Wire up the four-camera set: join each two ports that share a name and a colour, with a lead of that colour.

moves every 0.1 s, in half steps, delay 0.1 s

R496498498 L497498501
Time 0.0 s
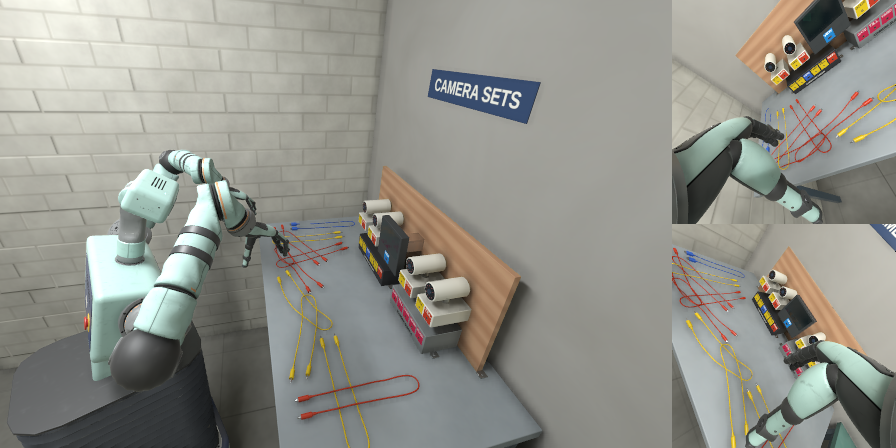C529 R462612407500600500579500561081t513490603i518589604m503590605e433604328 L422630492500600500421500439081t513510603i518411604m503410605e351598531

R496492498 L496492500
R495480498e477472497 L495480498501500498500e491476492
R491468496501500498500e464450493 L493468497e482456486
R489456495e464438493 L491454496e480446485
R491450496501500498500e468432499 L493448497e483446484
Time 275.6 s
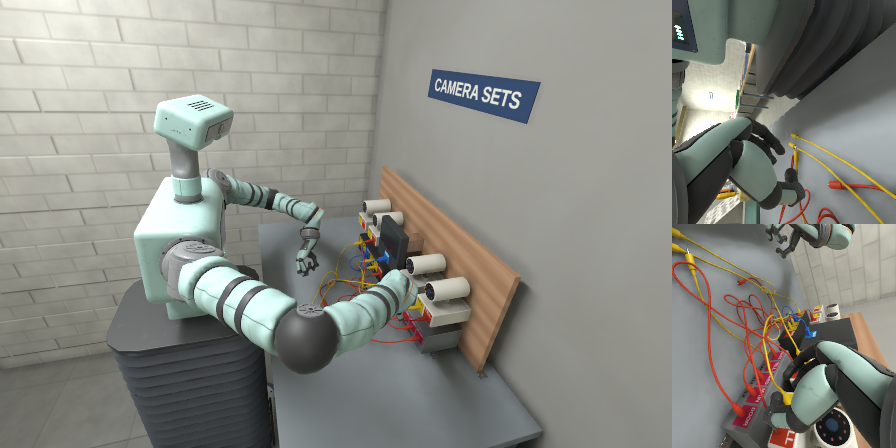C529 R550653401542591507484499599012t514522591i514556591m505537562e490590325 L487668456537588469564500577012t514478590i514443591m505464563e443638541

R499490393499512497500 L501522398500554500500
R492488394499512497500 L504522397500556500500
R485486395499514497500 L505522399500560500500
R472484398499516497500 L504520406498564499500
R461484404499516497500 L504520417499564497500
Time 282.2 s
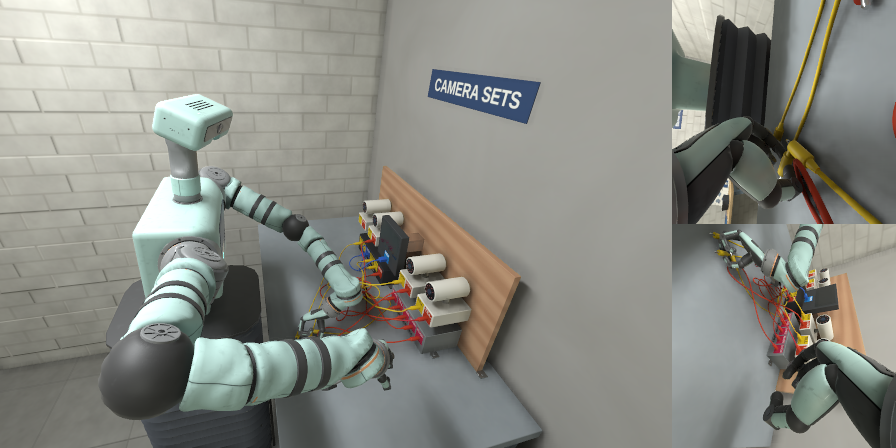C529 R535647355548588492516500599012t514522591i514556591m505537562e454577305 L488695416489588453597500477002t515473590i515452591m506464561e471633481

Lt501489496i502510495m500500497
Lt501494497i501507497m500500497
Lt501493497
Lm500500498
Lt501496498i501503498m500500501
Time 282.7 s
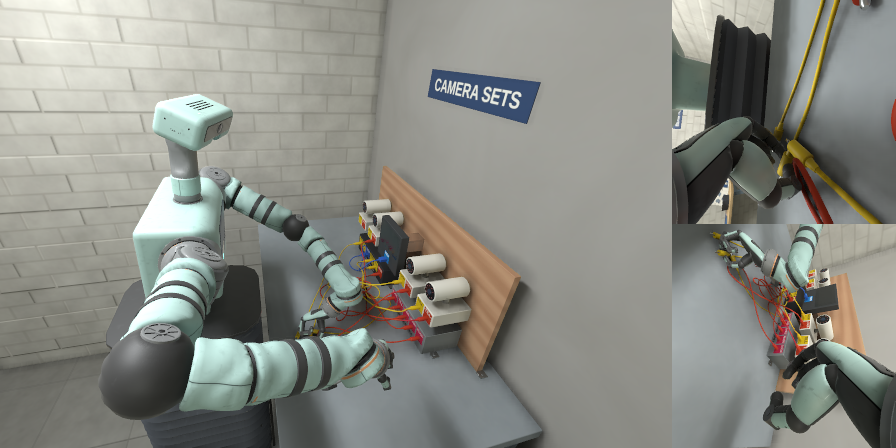C529 R535647355548588492516500599012t514522591i514556591m505537562e454577305 L488695416489588453597500477002t515472590i515452591m506464557e471633481

Lt500502501i500496500m500500504
Lt500505501i499492500
Lt500506502i499491501m500499504
Lt500506501i499492500
Li499497500
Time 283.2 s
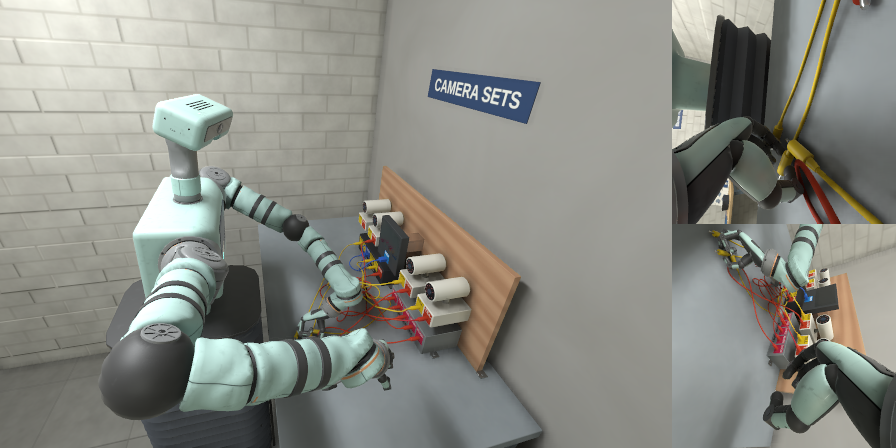C529 R535647355548588492516500599012t514522591i514556591m505537562e454577305 L488695416489587453597500477011t514477591i515443592m506463561e471633481

Lt500504500
Li500501500
L497500501t500502500
L497502501t500498500i500503500
Lt500496500i500504500
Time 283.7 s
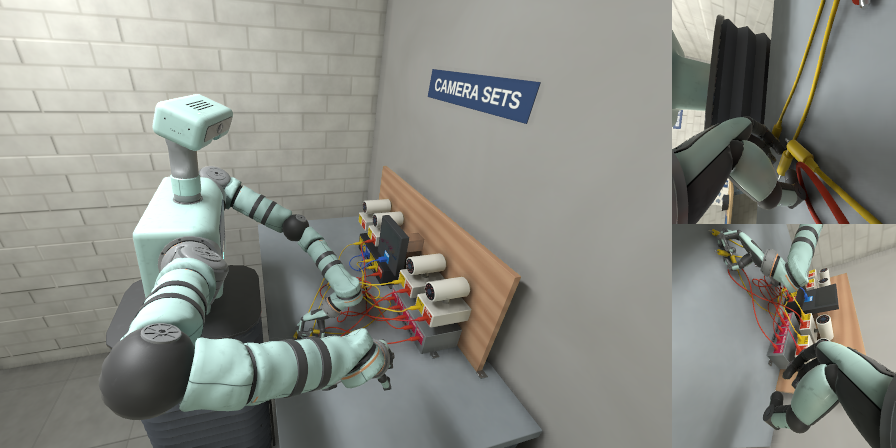C529 R535647355548588492516500599012t514522591i514556591m505537562e454577305 L488695416489587453597500477014t514479590i514443591m506463562e471633481

hold
Lt501496500i501504500
Li501504501
hold
Lt501498500i500504501
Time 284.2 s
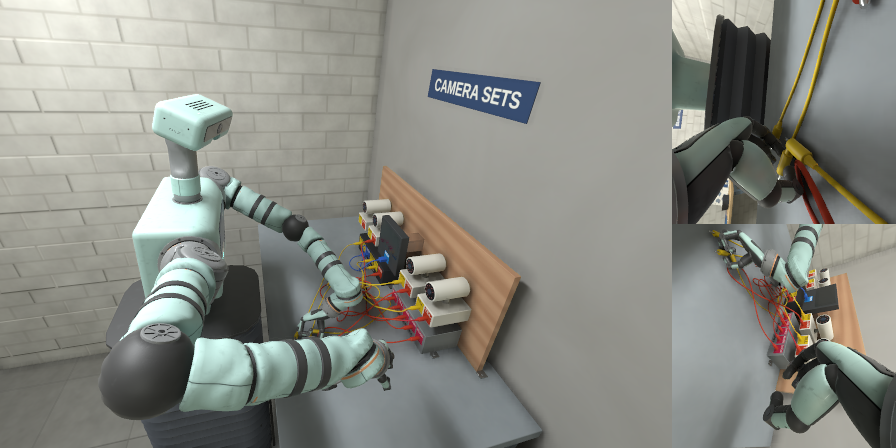C529 R535647355548588492516500599012t514522591i514556591m505537562e454577305 L488695416489587453597500477006t514474590i515448591m506463562e471633480

Lt500498501i500504501
Lt500497501i500504501
Lt500499501i500500501
Lt501496498i501505498m500500499
Lt502490494i502510494m500500497
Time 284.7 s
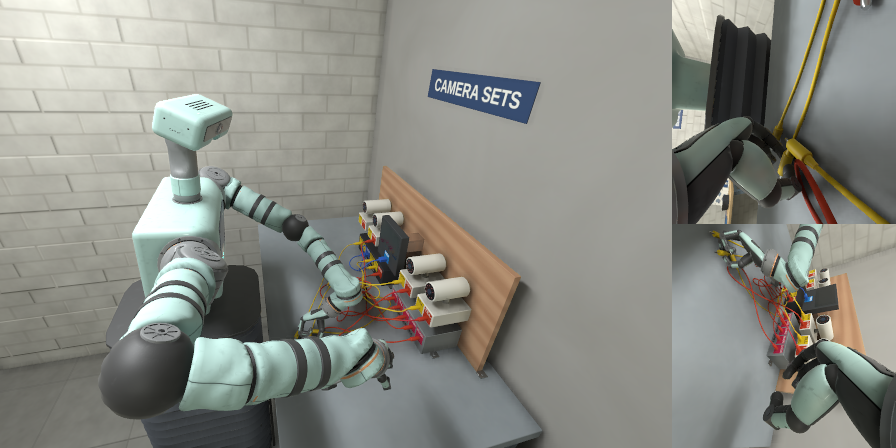C529 R535647355548588492516500599012t514522591i514556591m505537562e454577305 L488695416489588453597500477003t514473591i515450591m506463562e471633480

Lt502486492i503514491
Lt502485492i503514492m500500497
Lt502486493m500500497
hold
Lm500500497
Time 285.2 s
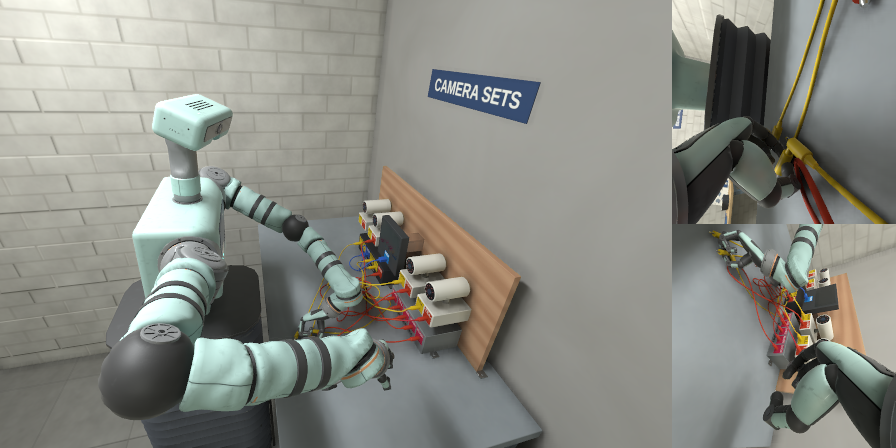C529 R535647355548588492516500599012t514522591i514556591m505537562e454577305 L488695416489588453597500477001t515471589i516452590m506463557e471633480

Li503514492
hold
Lm500500498
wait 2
L498482504t502486493m500499498
L499460506
L500442511498498499500t501490495i502511494
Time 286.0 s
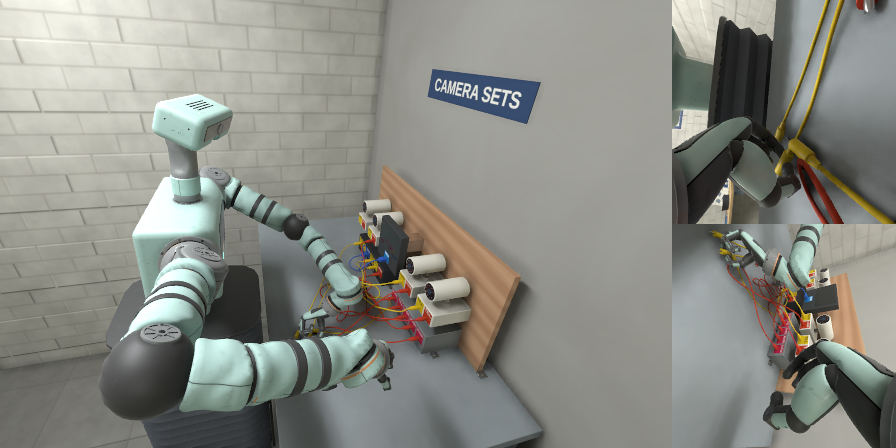C529 R535647355548588493516500599012t514522591i514556591m505537562e454577305 L489691416489588453597500477001t515471589i515452591m506462553e472631483

L500432520498492499500t501494498i501507497
R497496503 L501434538500478500500t501493497i501508496
L504444556502466501500t502491496i501510495e503472593
L509468578502456501500t502489494i502511493e490482607
L513488595501452503500t502487493i502513492
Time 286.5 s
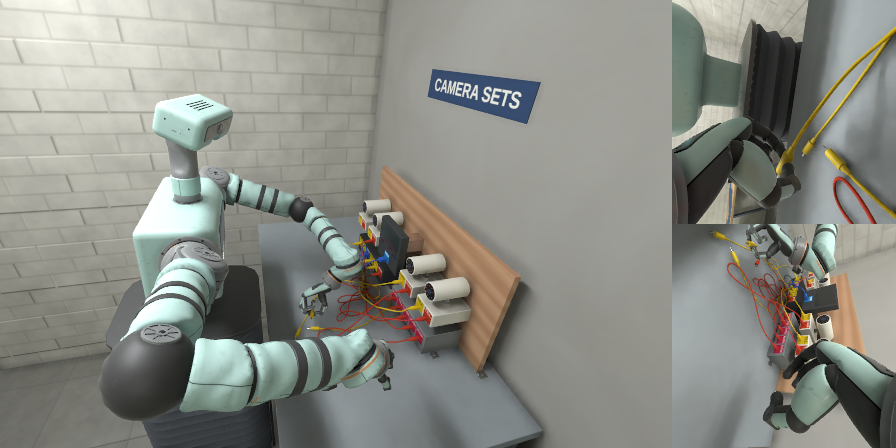C529 R535647355548588493516499599012t514522591i514556591m505537562e454577305 L491677429502588453600499502002t514471590i519453591m506462552e473624506

L514498602501452503500t502486492i499513491
L514498602502454501500t503486492i500514491
L513498600504456502500
L515498600503458503500e450488581
L515498600501458503500e446486574
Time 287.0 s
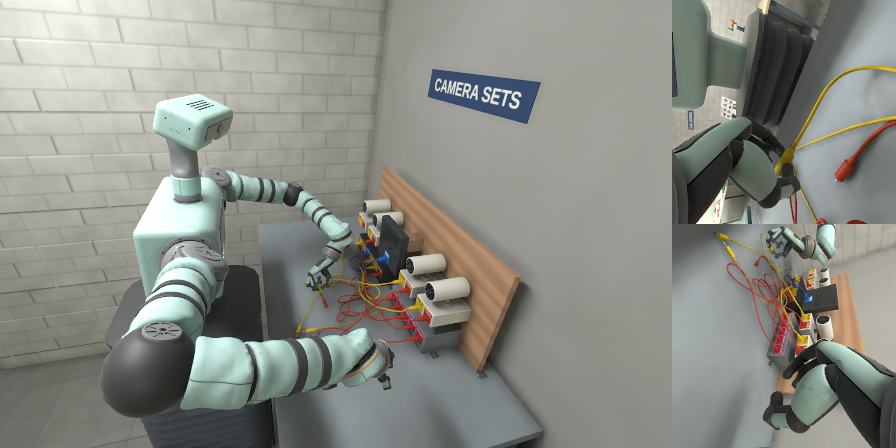C529 R535647355548588493516500599012t514522591i514556591m505537562e454577305 L496677457520589459589500545001t514471589i516452591m506462552e459623534

L515498600502458501500e442488568
L517498601502458501500e443488560
L517500601502458501500e444486552
L515498600501456503500
L516498599501456503500
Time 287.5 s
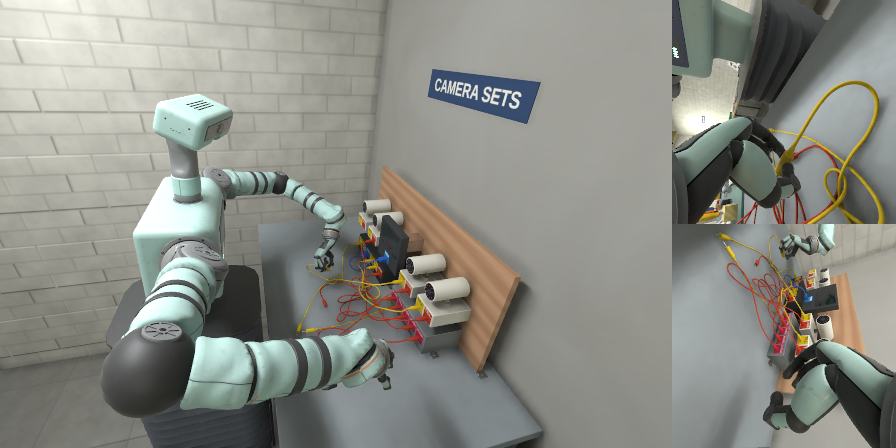C529 R535647355548588493516500599012t514522591i514556591m505537562e454577305 L501677486533590472563501577001t514471589i516452591m506462552e443619550

L516498599502454501500t502487493i502512492
L516498599502452501500t502489495i502511494
L516498599501446503500t502493497i501507496
L517498595501442503500t502494498e460478522
L525500583501442503500
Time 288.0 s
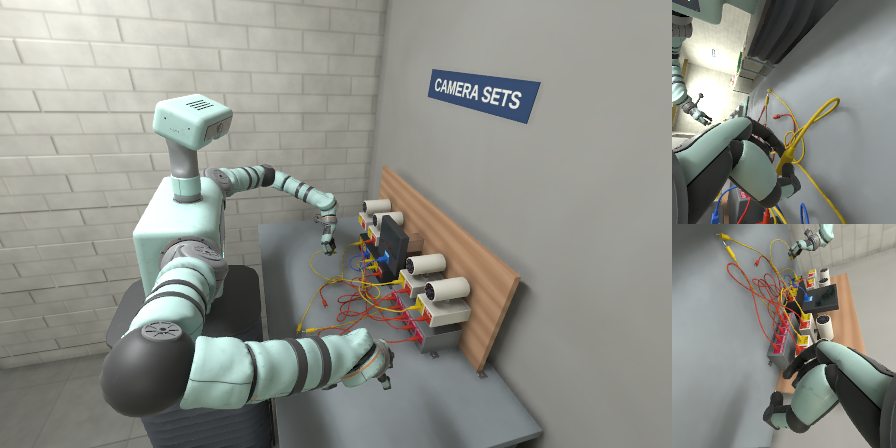C529 R535647355548588492516500599012t514522591i514556591m505537562e454577305 L506677513540591491519501598002t515472590i516452591m506462552e429615558

L535502570501444503500i501507496
L558510552501452503500t501492496i502508496
L581518535502464501500t501490495i502509495
L579524524502474501500t501488494i502511494
L566526514500480500500t501487493i501512492
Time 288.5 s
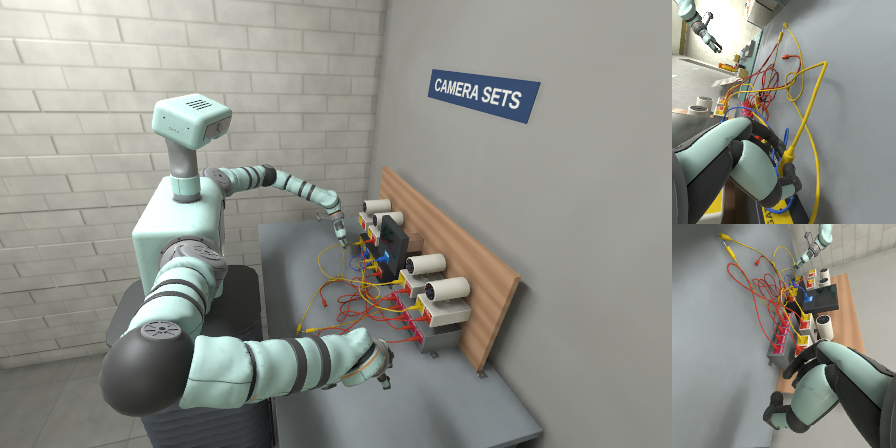C529 R535647355548588492516500599012t514522591i514556591m505537562e454577305 L522682528538592508479501598002t515472590i517452591m506462552e435618555

L546526509t502485492i502513491
L526524505i502514491e532518477
L511514500503500499500
Lt501489495i502511494
Lt501494497i501506496
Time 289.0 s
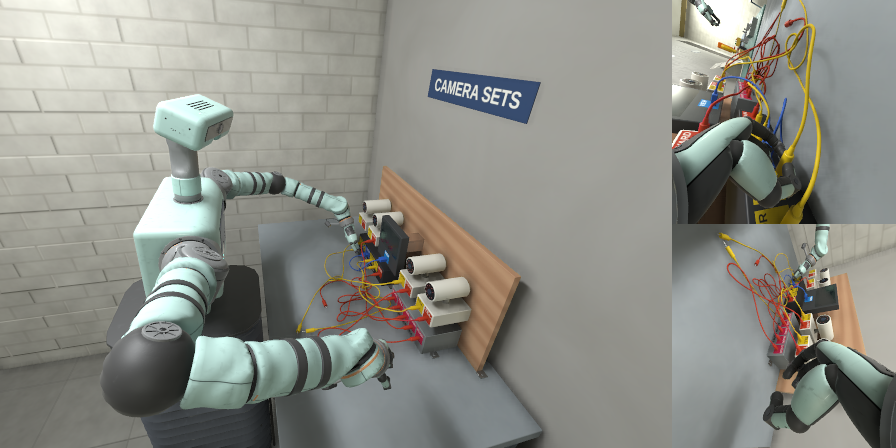C529 R535647355548588492516500599012t514522591i514556591m505537562e454577305 L530687530538592510474500597002t515471590i517453591m506462552e441621550

hold
L498498499
hold
L501498498501496498500
L503496497500492496500
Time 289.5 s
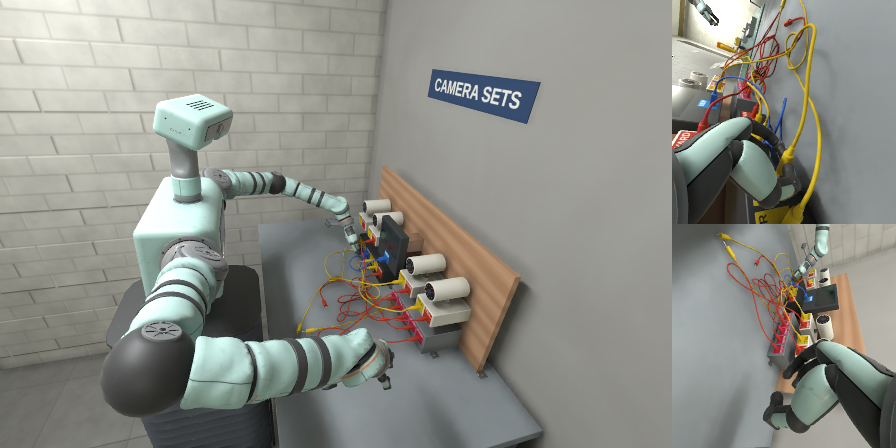C529 R535647355548588492516500599012t514522591i514556591m505537562e454577305 L530687529538592511473500596002t515472590i517452591m506462552e441621550

L508496497500490496500
L509496500
L508496501
L504496506
L499494508
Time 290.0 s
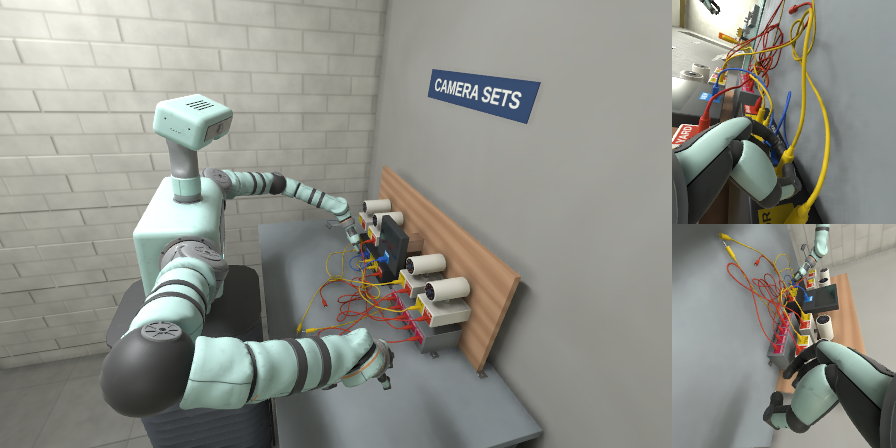C529 R535647355548588492516500599012t514522591i514556591m505537562e454577305 L533687530539591512469500595002t515472590i517452591m506462552e442622550

L495494511
L495496511
L495496511
L495494511
L495494511
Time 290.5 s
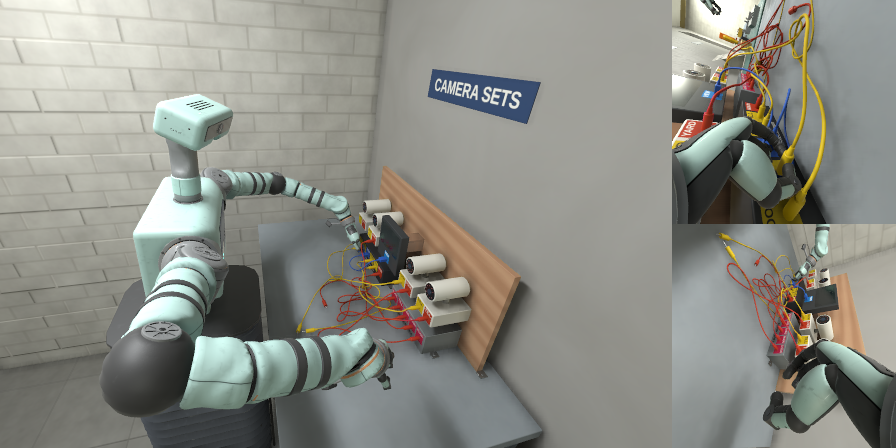C529 R535647355548588492516500599012t514522591i514556591m505537562e454577305 L532686533539591512469500595002t515472590i517452591m506462552e441622550

L496496505
L497500497t501493497
L498502490i500507497
L499500488
L500500489
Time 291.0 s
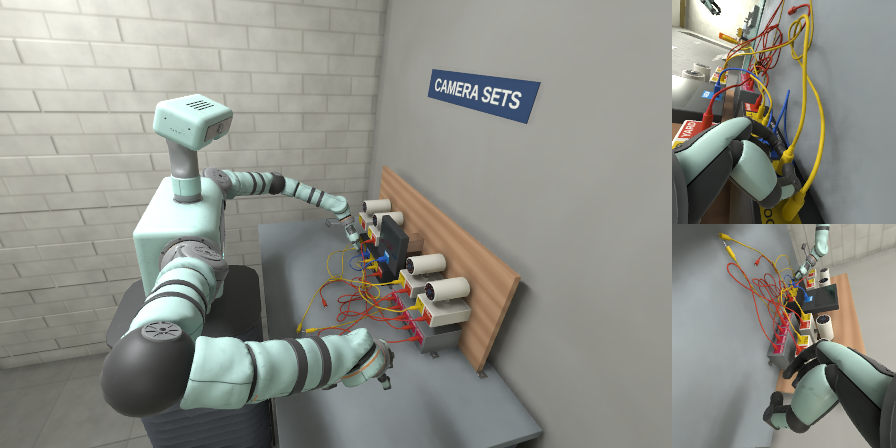C529 R535647355548588492516500599012t514522591i514556591m505537562e454577305 L532687532539591513469500595002t515472590i516452591m506462552e441622550

L499500488
L498498490
hold
hold
hold
L499498502501508498500
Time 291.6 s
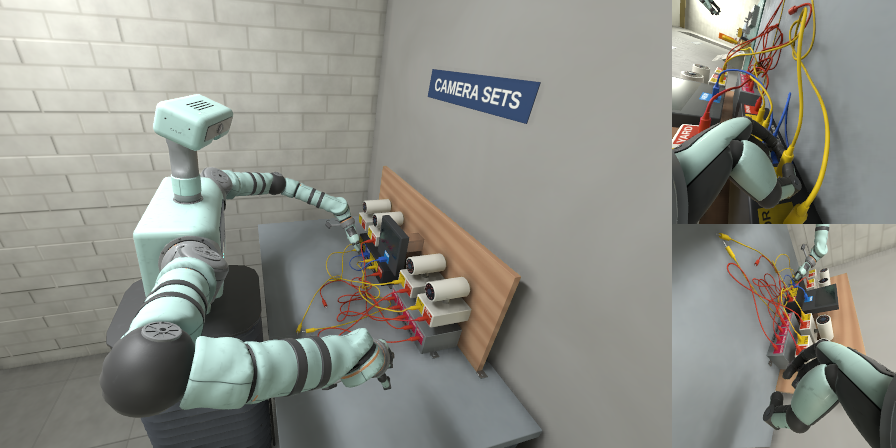C529 R535647355548588492516500599012t514522591i514556591m505537562e454577305 L532687530539591512469500595002t515472590i515452591m506462552e442622550

L500498500501516498500
L503496499501512498500
L505496502
L507496503
L505496502
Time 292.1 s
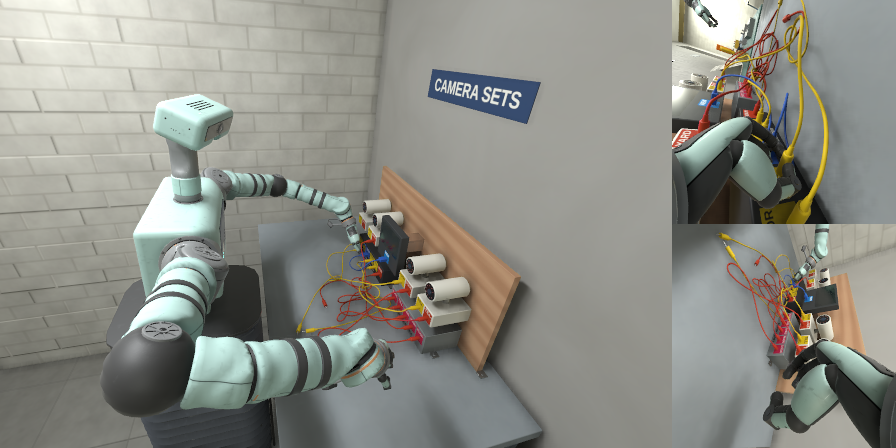C529 R535647355548588492516500599012t514522591i514556591m505537562e454577305 L533687530541591510476500597002t515472590i515452591m506462552e444624548

hold
Li502508496
Lt501491496i502509495
Lt501492497i502508496
Lt500494497i500507496
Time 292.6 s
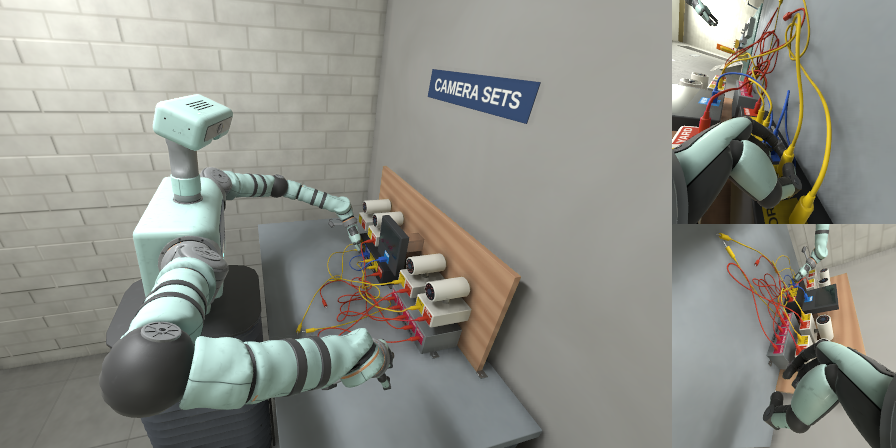C529 R535647355548588492516500599012t514522591i514556591m505537562e454577305 L534687530541591510476500597002t515472590i517452591m506462552e444624548

hold
Lt500493497
L504498502t501491496i502509495
L507498503t501492497i502508496
L511498505t501491496i502509495
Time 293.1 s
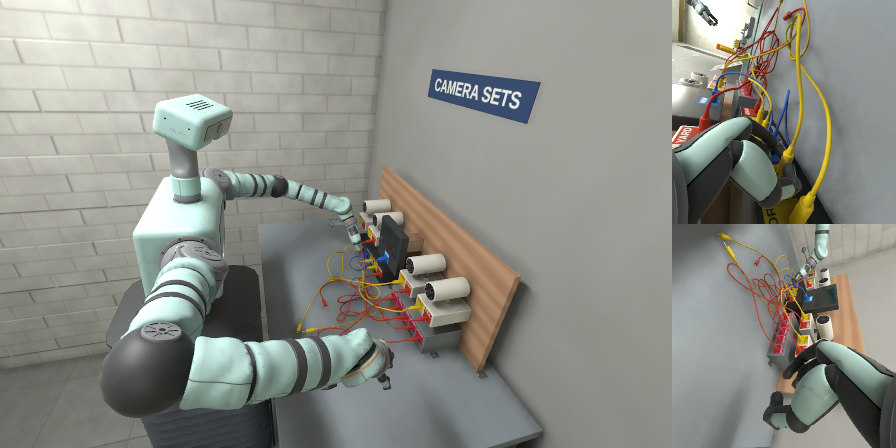C529 R535647355548588492516500599012t514522591i514556591m505537562e454577305 L535687530541591510476500597002t515472590i516452591m506462552e445624547

L511498505t500489495i501510494
L511498505t500486493i501512492
L513498506t501485492i501514491
L515498506t501484492i501515491
L516498507
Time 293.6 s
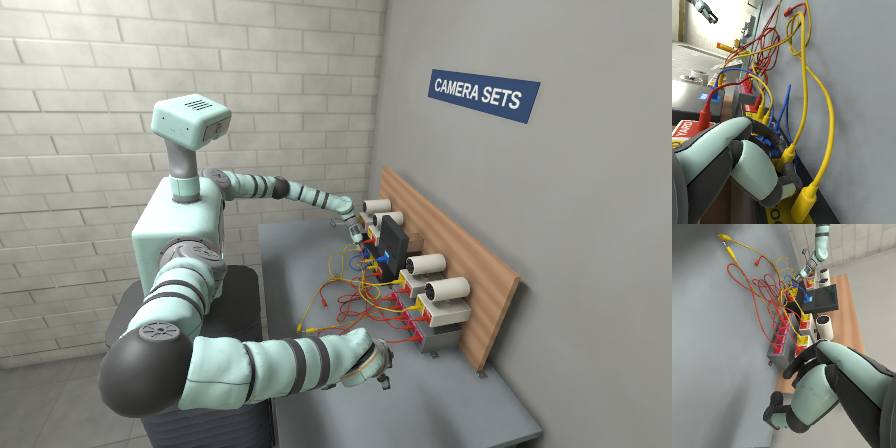C529 R535647355548587492516500599012t514522591i514556591m505537562e454578305 L537687531541591510476500597002t516471589i517452591m506462552e448625545

L515498506i503515490
hold
hold
hold
hold
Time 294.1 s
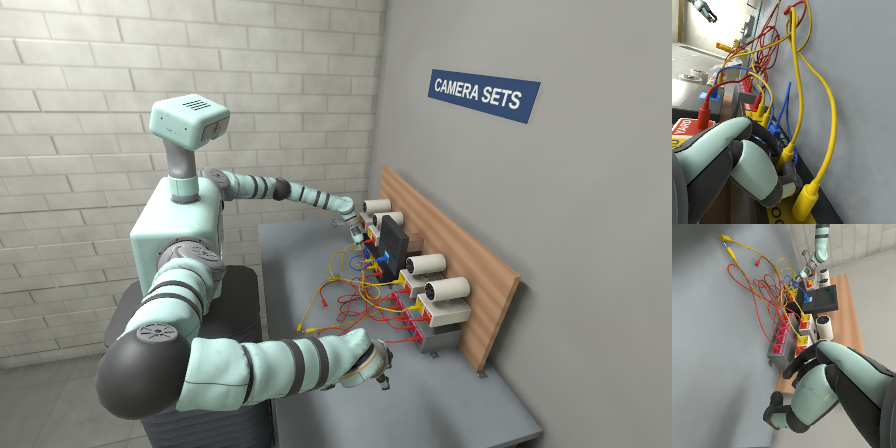C529 R535647355548587493516499599012t514522591i514556591m505537562e454578305 L537687531541591510477500597001t517471589i516452591m506462552e448625544

L507496505
L501496503501500498500i503515491
L500498500t500489495i502510494m500501502
L499498502t499499500i500500499m500501505
L497498501t498506502i498492500m500502507
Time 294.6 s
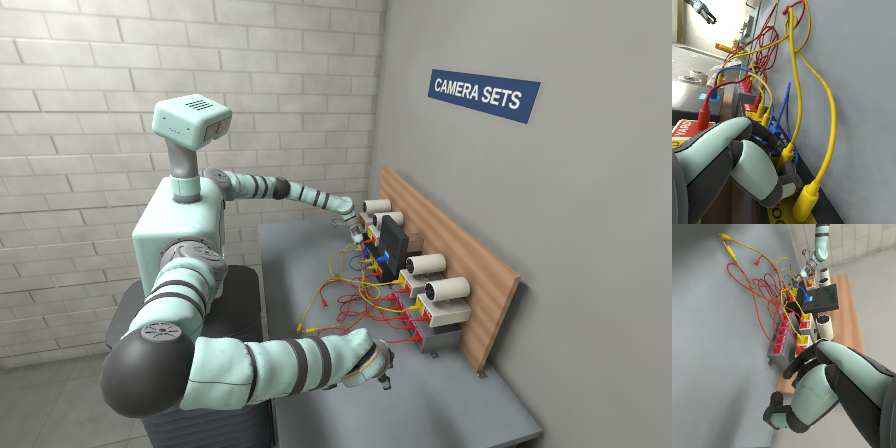C529 R535647355548588492516500599012t514522591i514556591m505537562e454578305 L537687531542590510477500597001t516471589i517452591m506463554e447625545

L496496498t498508503i498491501m500500505
L485488495t498508502i498491501m499500505e489484515
L467480490t499505500i499492501m499500504
L445474485i499493501
L427472481t500500499i499498500
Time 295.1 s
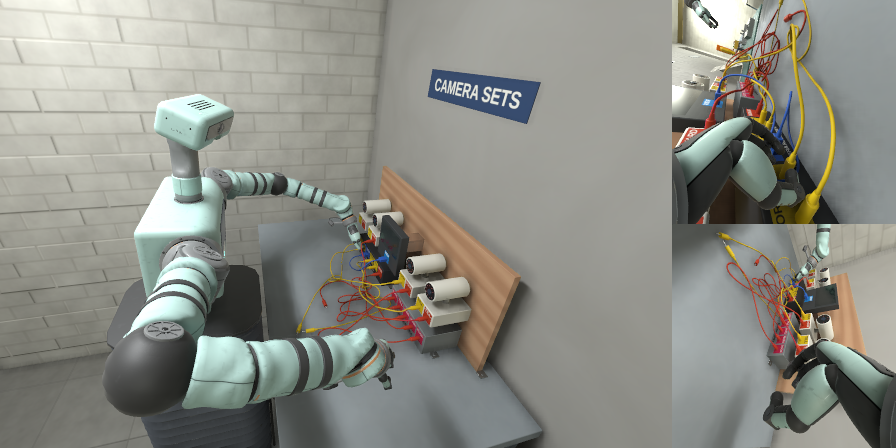C529 R536647355548588492516500599012t514522591i514556591m505537562e454577305 L531684529542590511477499597014t514479591i514441591m505464562e440620552

L412472477500506500500t500499500i500502500
L405474472500516500500
L416476463497526501500e450474524
L432480451497536501500
L456488431500548500500i500501500
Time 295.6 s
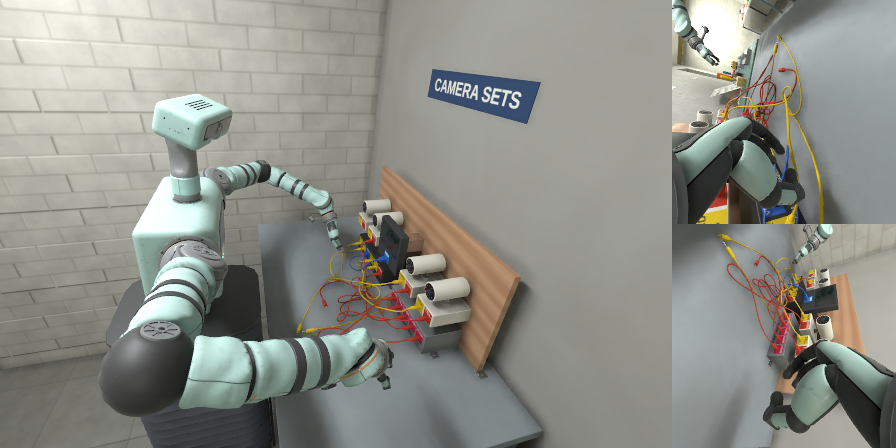C529 R535647355548588492516500599012t514522591i514556591m505537562e454577305 L508677519544590503494499600013t514478591i514443591m505464562e425612560

L478494412499556497500
L486498402499554497500
L485498400498552499500e556518472
L483498399498550499500
L483496399498548499500
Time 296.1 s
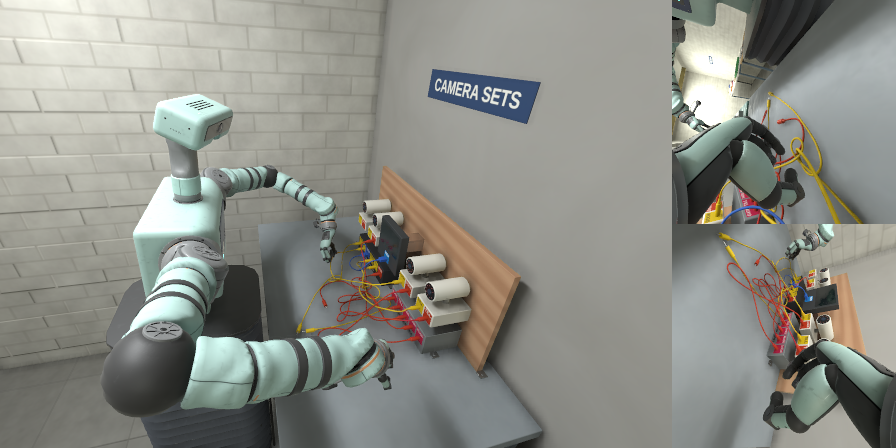C529 R535647355548588492516500599012t514522591i514556591m505537562e454577305 L504677492541589481543500590012t514478591i514443592m505464562e437618554

L485498400499546497500
L485498400499548497500
L485500400498552499500e571514437
L488504403498552499500
L490520419498550499500
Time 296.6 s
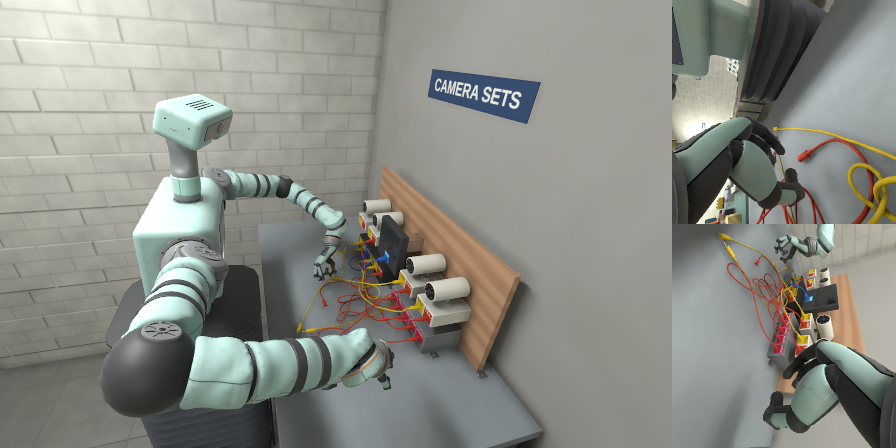C529 R535647355548588492516500599012t514522591i514556591m505537562e454577305 L500678464529588463580499560012t514478591i514443592m505464562e455623539

L491534441498546499500
L493538466498536499500
L495534487498526499500
L497520497499514497500
hold
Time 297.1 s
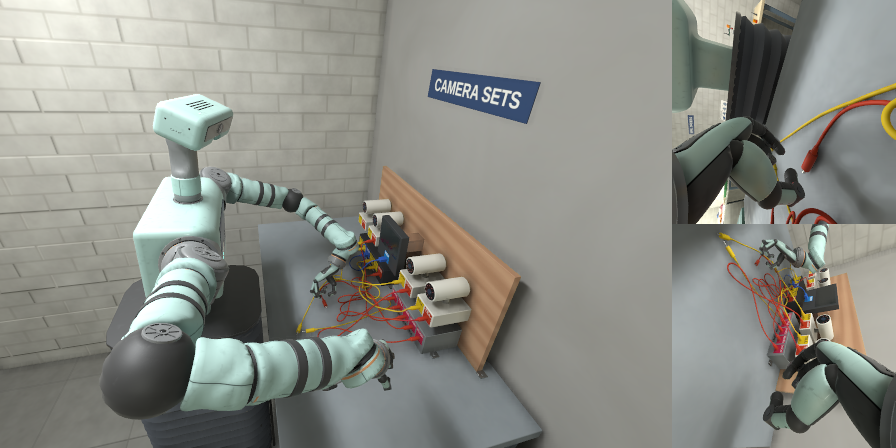C529 R535647355548588492516500599012t514522591i514556591m505537562e454577305 L499687454516587454594500533012t514478591i514443592m505464562e463629525

hold
hold
L498512504500502500500
L498526504
L497528501
L497522501500500500500t500498500i500503500
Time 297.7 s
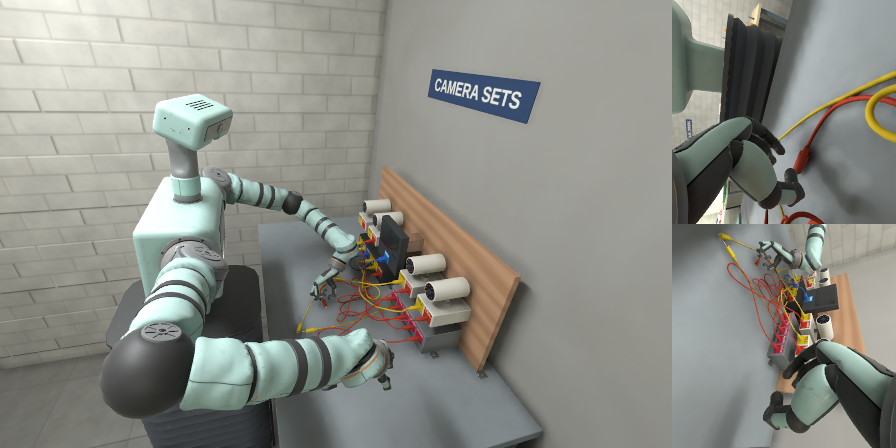C529 R535647355548588492516500599012t514522591i514556591m505537562e454577305 L499691454516587454595500532012t514478591i514443592m505464562e462632524

L497516501t501496500i501505500
L497510501t501496500
L497504501t501496500i501505500
Li500505500
Lt500498500
